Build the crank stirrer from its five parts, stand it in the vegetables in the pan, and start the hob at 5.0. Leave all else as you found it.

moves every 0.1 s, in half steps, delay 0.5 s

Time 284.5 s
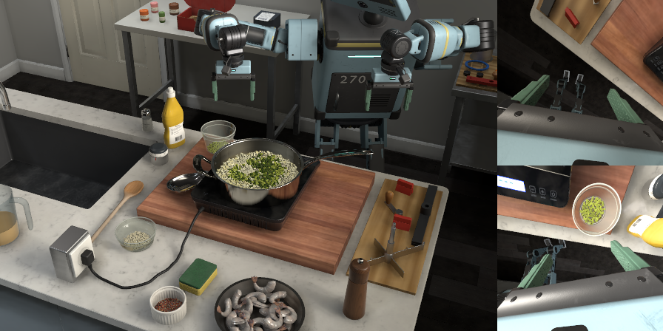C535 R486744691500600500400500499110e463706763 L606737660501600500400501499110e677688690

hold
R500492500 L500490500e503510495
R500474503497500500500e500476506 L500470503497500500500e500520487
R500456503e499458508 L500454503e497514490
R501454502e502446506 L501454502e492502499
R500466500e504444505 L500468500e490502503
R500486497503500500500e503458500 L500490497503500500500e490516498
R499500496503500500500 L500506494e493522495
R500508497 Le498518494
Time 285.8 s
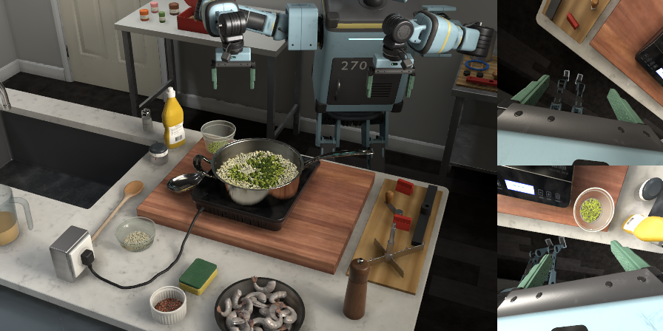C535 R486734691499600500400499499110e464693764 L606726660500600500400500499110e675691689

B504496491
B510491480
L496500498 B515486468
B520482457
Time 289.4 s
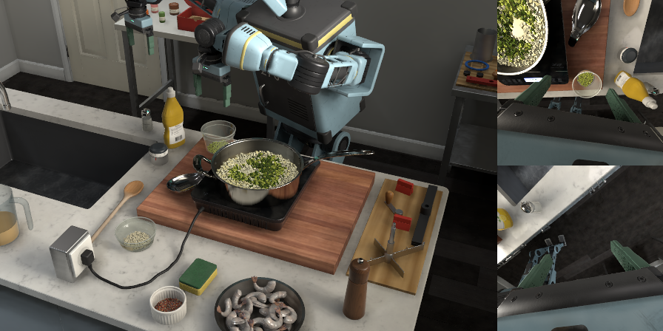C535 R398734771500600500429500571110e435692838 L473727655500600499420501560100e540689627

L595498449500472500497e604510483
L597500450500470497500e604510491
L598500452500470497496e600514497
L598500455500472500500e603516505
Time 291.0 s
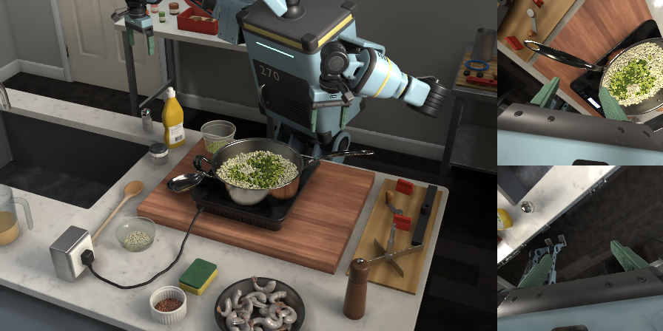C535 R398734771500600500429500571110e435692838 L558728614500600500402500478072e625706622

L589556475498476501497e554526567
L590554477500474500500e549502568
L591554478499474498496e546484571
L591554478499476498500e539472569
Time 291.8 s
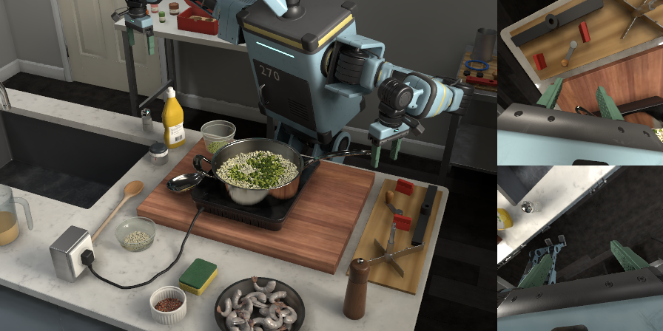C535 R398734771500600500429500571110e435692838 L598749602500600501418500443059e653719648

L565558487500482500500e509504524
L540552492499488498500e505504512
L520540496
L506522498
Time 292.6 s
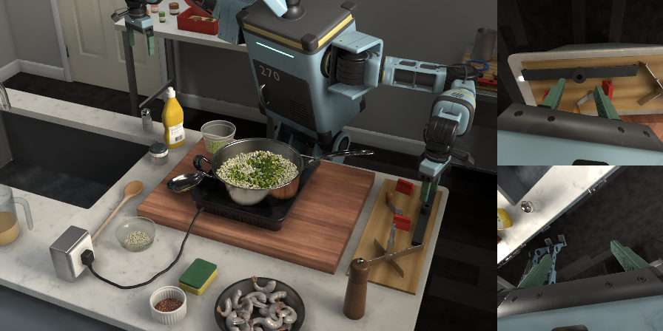C535 R398734771500600500429500571110e435693838 L630773596500600500438500421054e662716666

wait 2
L500504500
L500512500
L500524500
L500536500
L500542500
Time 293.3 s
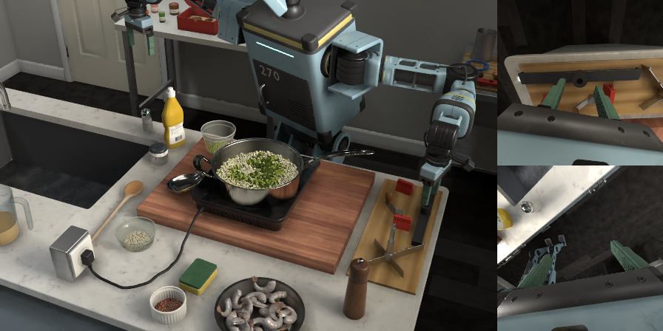C535 R398734771500600500429499571110e435692838 L630775596500600500438500421054e662716666

L500542500e499510498
L500530500
L500514500
L500504500
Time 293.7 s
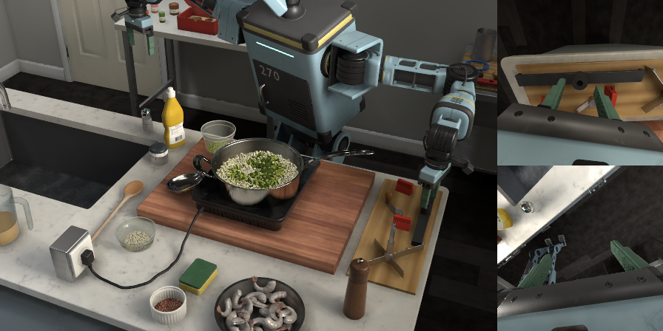C535 R398734771500600500429499571110e435692838 L630779596500600500438500421054e662716666

hold
hold
L500500500500500500460
L500500500500500500460
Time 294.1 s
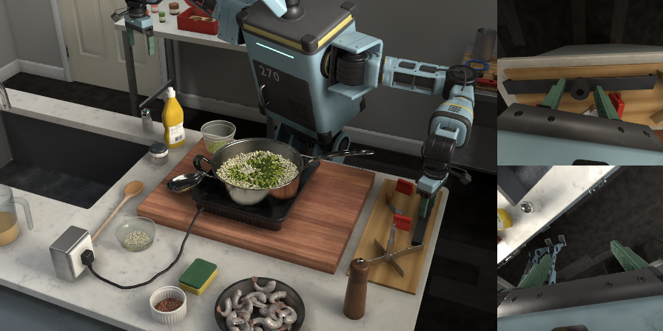C535 R398734771500600500429500571110e435693838 L630786596500600500438500422054e661718665

L500500500500500500460
L500500500500500500463
hold
hold
hold
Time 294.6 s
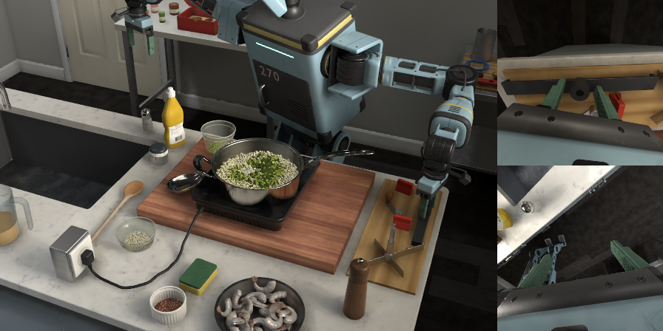C535 R398734771500600500429500571110e435693838 L630787596500600500438500421051e661718665

hold
L500496500
L500488500
L499468498500498500500
L494448492500496500500
L483430480500490500500e494496484
L476418465500484500500e486498465
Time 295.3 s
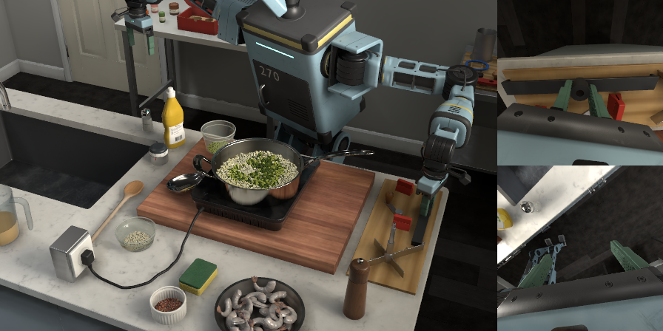C535 R398734771500600500429499571110e435693838 L630787596500600500438500421031e661718665

L467416452501478502500e478496448
L461420444503472500500e467494433
L456424438502470499500e461494428
L453430435500470500500e454494426
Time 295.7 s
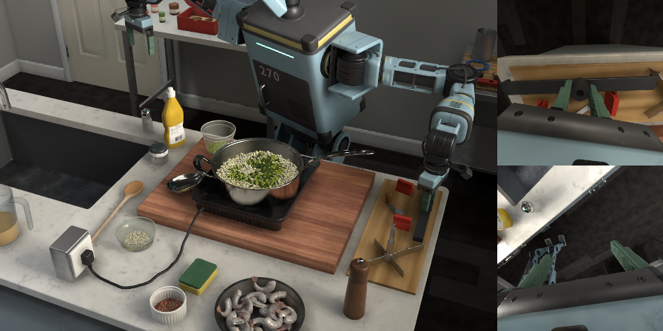C535 R398734771500600500429499571110e435693838 L630780595500600500439500421031e661716665

L451444429500468500500e444498421
L448460426499464498500
L446476423499462498500
L446492423500464500500
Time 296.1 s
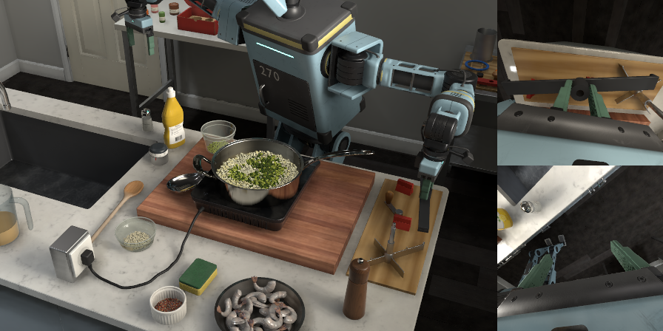C535 R398734771500600500429499571110e435693838 L623763586500600501453500412031e657716655

L447500424498464501500
L450504427498466501500
L459508438499472498500
L467510452499478498500
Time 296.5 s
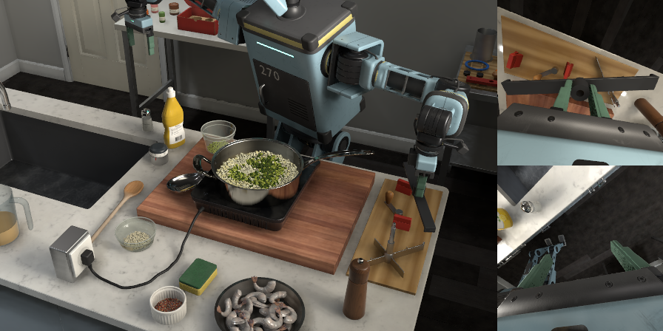C535 R398734771499600500429499571110e435692838 L613750571500600500476500403031e645714638

L481512471499486498500
L491510486
L499506496498498501500
hold
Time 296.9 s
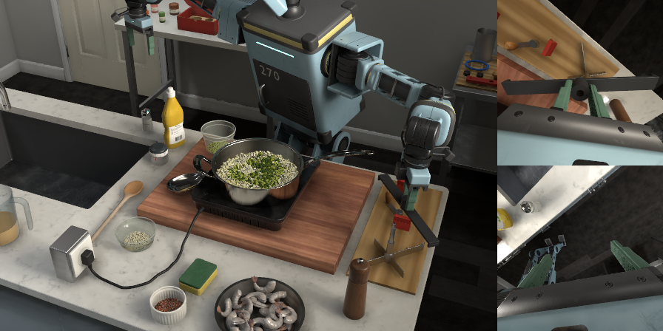C535 R398734771500600500429499571110e435692838 L601750554499600501503501400031e629713624

hold
L500500500
hold
hold
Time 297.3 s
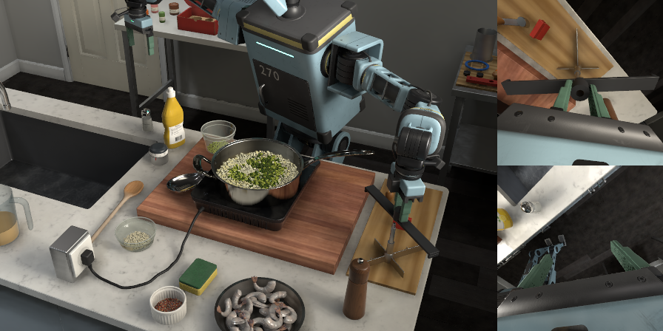C535 R398734771500600500429499571110e435692838 L596752547500600500514500401031e620713619

hold
L495500504500500497500
L490502506
L488508507500500497500
L490516506500500497500
L495524504
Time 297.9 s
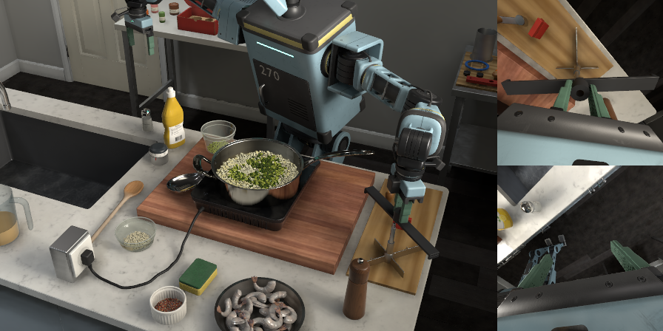C535 R398734771500600500429499571110e435692838 L596752547500600500515500401031e620713619

L498530501
L500532500
L500528500
L500516500
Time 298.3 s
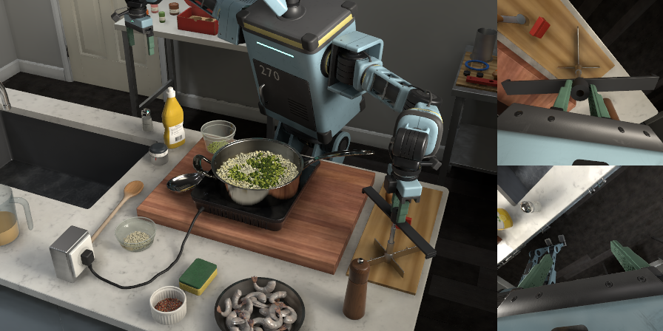C535 R398734771500600500429500571110e435692838 L595753548501600500515500401031e620713619

L500508500
hold
hold
hold
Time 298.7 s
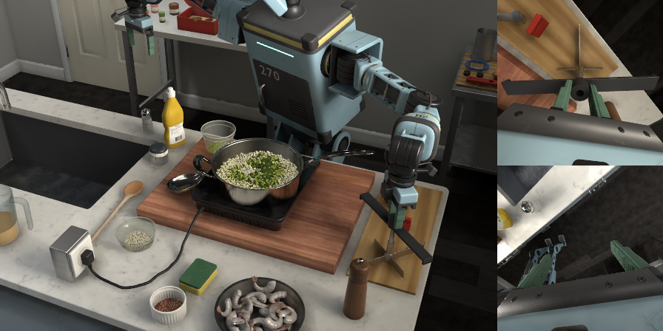C535 R398734771500600500429499571110e435692838 L594759549502600500515500401031e621715620

L500500500
L500504500
L500514500
L500522500
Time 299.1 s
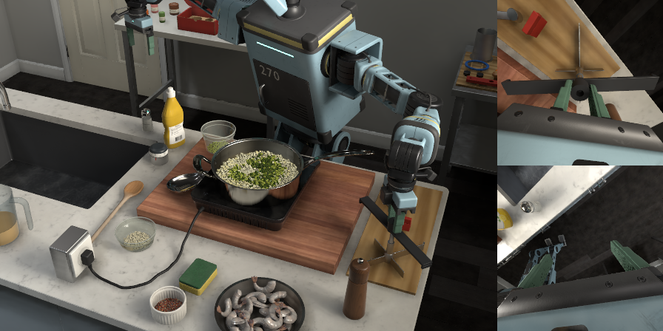C535 R398734771500600500429499571110e435692838 L594762549502600500515500401031e621716620

L500530500
L500534500
L498532501
L500526500
L500514500
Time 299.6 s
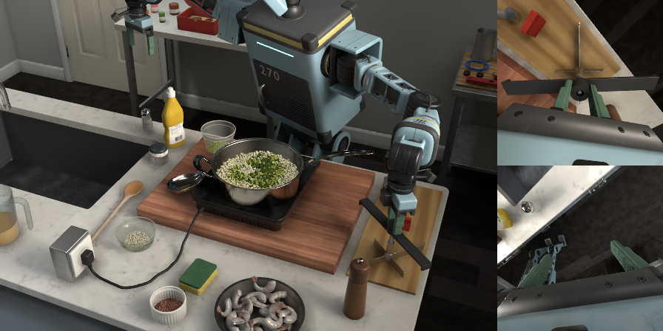C535 R398734771500600500429499571110e435692838 L594764549502600500515500401031e622716620

L500508500500500500519
hold
hold
hold
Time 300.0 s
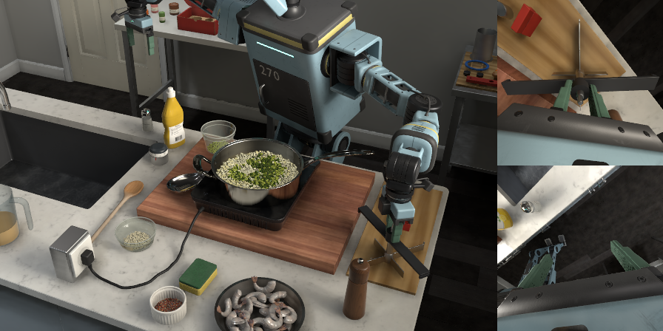C535 R398734771500600500429499571110e435692838 L594771549502600500515500401031e622718620

hold
hold
L510492499500502500500
L524486501500504500496
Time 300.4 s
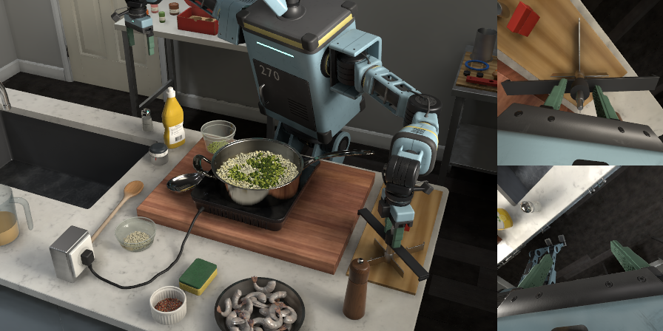C535 R398734771500600500429499571110e435692838 L594772549502600500515500401050e622718620

L558484504500510500500
L587490508500518500492
L602496519498526501500
L598502535498532501494
L573506556501534502500
L545510575501536502495
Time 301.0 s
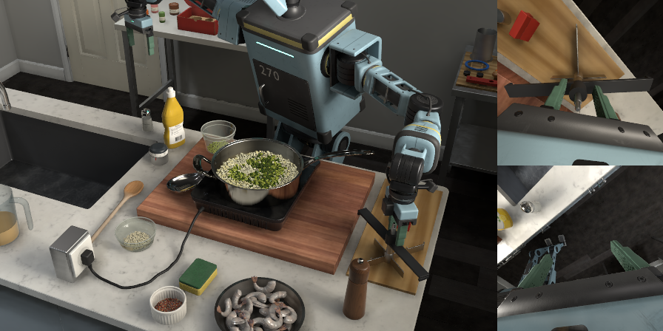C535 R398734771500600500429500571110e435692838 L597771549502600500512500401046e623718621

L505514590500536500500e568490568
L474514597500532500497
L452516592501526502500
L448514581501520502500
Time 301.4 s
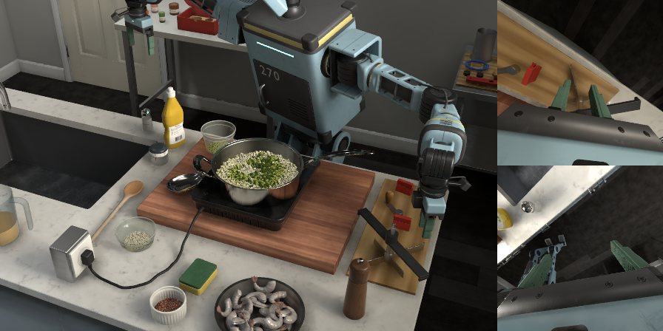C535 R398734771500600500429500571110e435692838 L618770555501600499492500400035e634716628

L460514555501514502500
L476512528
L489508509503502500500
hold
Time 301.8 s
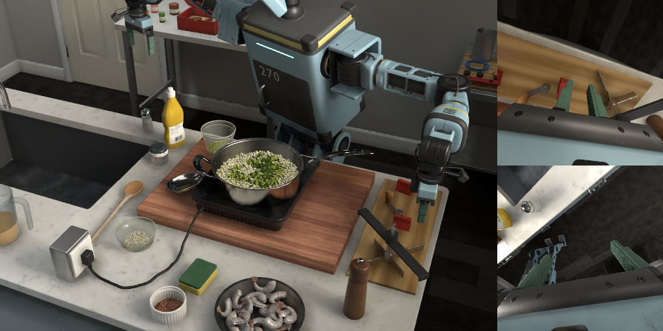C535 R398734771500600500429500571110e435693838 L618773574501600499467499406027e649713643

hold
hold
L500500500
hold
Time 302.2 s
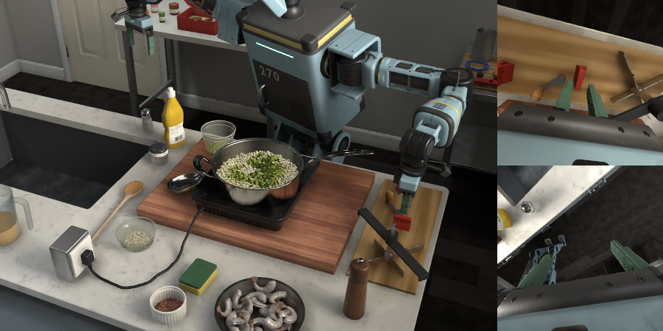C535 R398734771500600500429500571110e435693838 L610776584500600500459500409027e653711648

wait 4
L502500499
hold
hold
hold
L500504500
L500510500
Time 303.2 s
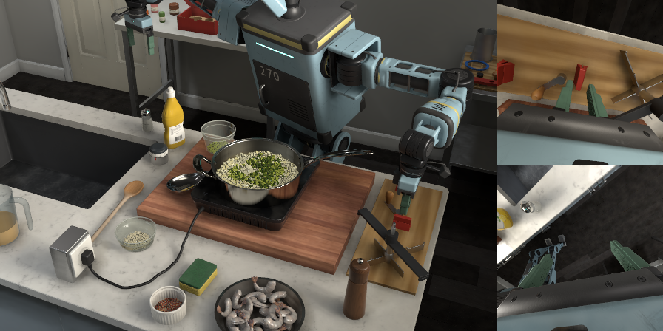C535 R398734771500600500429499571110e435693838 L610776584500600500459501409027e652712648

L501522502
L501532502498498501500
L502538499
L502536499e496512493
L500526500e498512494
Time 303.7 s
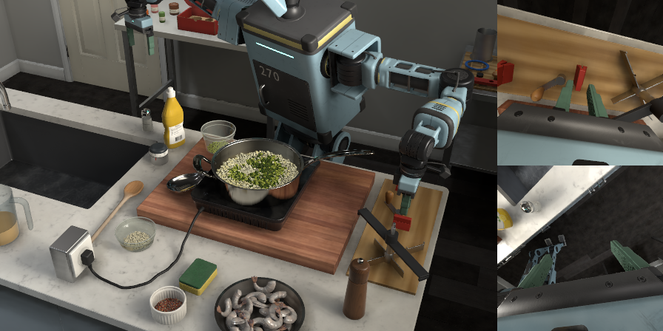C535 R398734771500600500429500571110e435693838 L610776584500600500459501409027e652712648

L500514500500500500500e499500498
Le499498498
hold
hold
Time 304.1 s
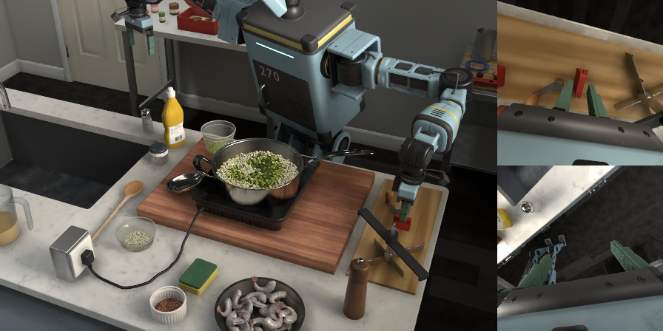C535 R398734771500600500429500571110e435693838 L611783584500600500460500409027e652712648

L500502500500500500473
hold
hold
hold
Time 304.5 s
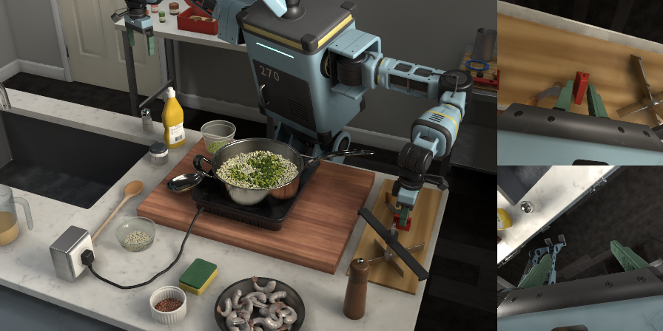C535 R398734771500600500429500571110e435693838 L611786584500600500460500409027e652713647

hold
hold
hold
hold
hold
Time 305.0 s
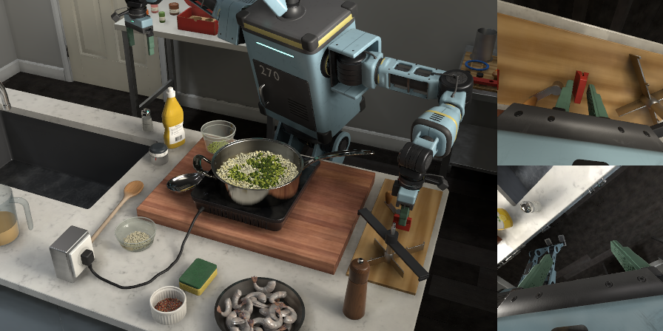C535 R398734771500600500429499571110e435692838 L611786584500600500460500408027e652713647

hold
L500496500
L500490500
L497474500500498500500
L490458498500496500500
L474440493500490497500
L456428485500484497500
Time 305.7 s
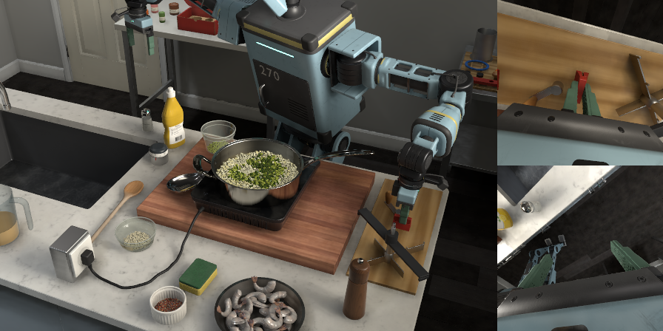C535 R398734771500600500429499571110e435692838 L611786584500600500460500409011e652713647

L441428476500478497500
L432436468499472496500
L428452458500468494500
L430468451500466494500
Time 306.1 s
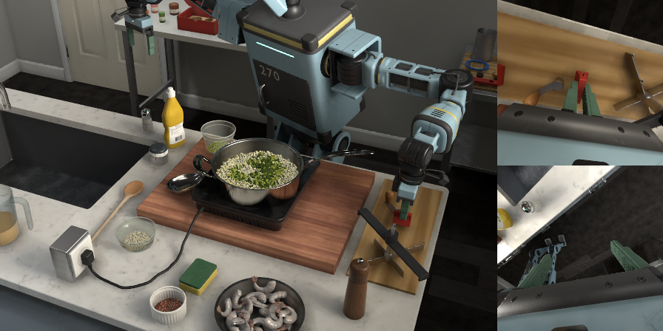C535 R398734771500600500429499571110e435692838 L610781584500600500461500408011e652712647

L435484445500466494500
L442494437499464493500
L451504429499464493500
L460514424498466494500e415506451
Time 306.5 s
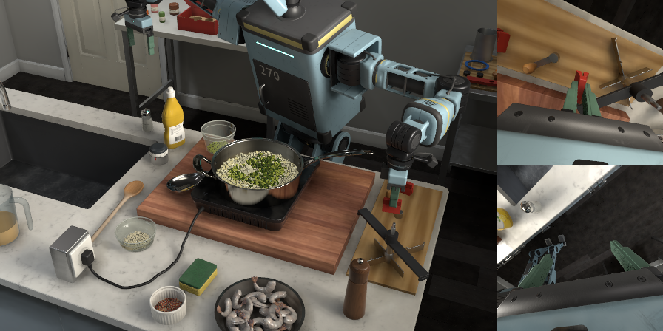C535 R398734771500600500429499571110e435692838 L598766579502600499476500403011e646713639

L468524422499468496500e411504457
L476532421499470496500e405506462
L485542429499474496500
L491546440499480496500
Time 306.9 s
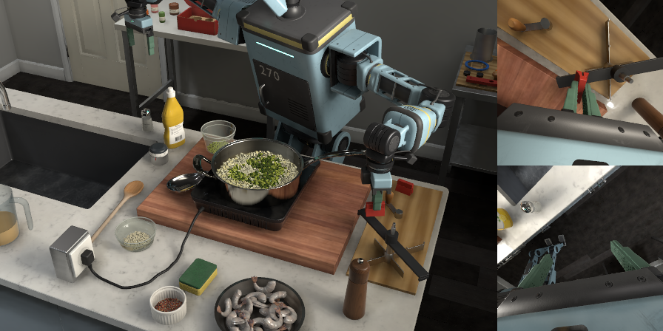C535 R398734771500600500429499571110e435692838 L584761567507600501503501400011e630716625

L498542460500488497500
L500534479499494498500
L502522490
L503512497
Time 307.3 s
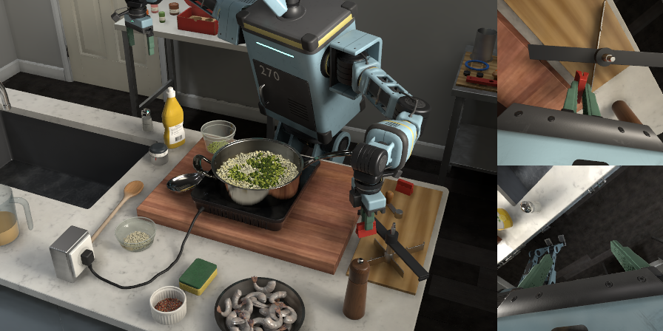C535 R398734771500600500429499571110e435692838 L577766551510599504527501404011e610718615

hold
L500502500
hold
hold
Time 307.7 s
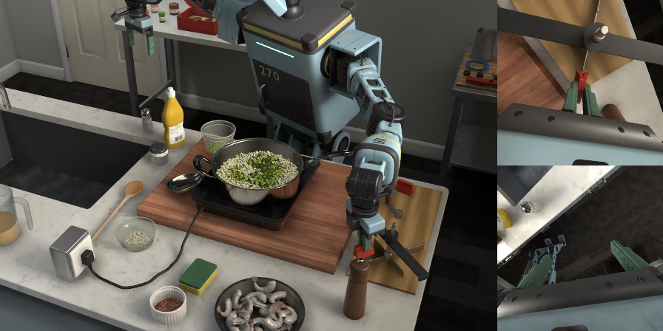C535 R398734771500600500429499571110e435692838 L575774542512599506537501407011e595720611

hold
L500502500
L497508500
L497514500
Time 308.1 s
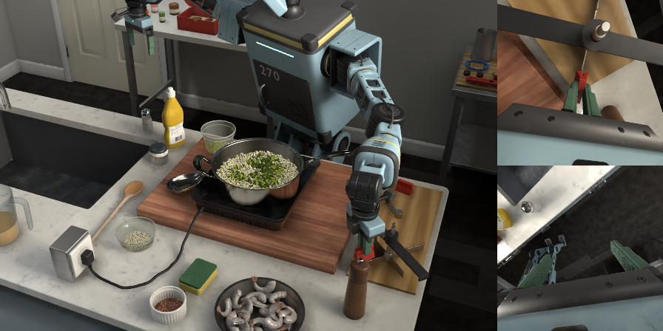C535 R398734771500600500429499571110e435692838 L575776541512599505537500407011e594721612

L500518500
L502522499500498500500
L500526500
L500526500
L500520500
L499512498
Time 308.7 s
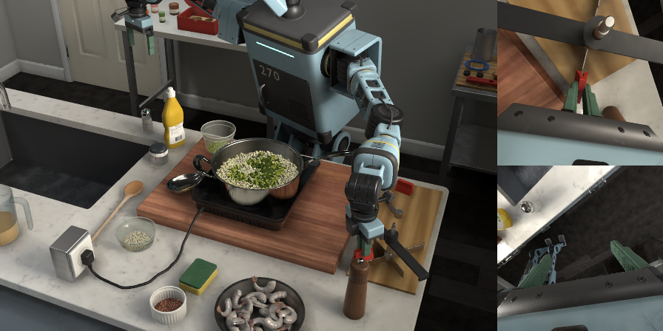C535 R398734771500600500429500571110e435692838 L575778541512599505537500407011e594721611

L496506498500500503500
L496504498498500507500
L497502500496500511500
L497500500494500515500
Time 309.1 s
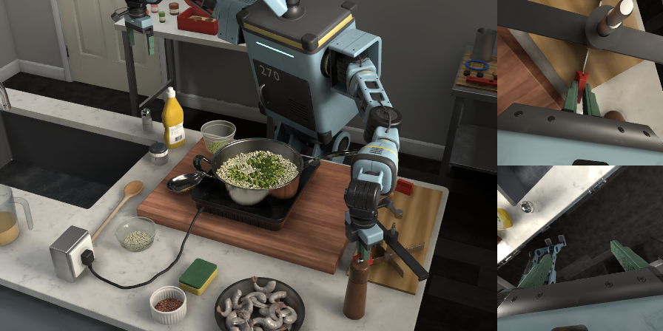C535 R398734771500600500429499571110e435692838 L575783541512599505538500408011e593724612

L499502498493500516500
L500508500
L500514500498500504500
L500520500
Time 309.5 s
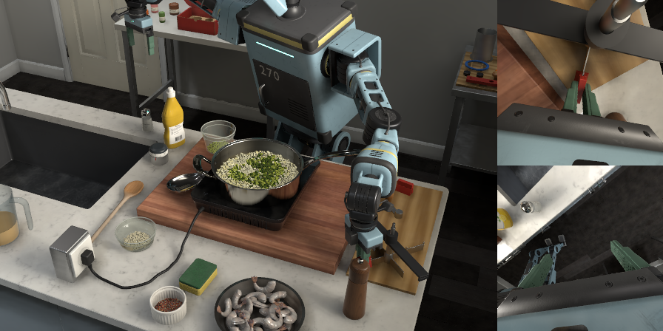C535 R398734771500600500429500571110e435692838 L575785541510599505538501408011e593724612

L500526500
L500528500
hold
hold
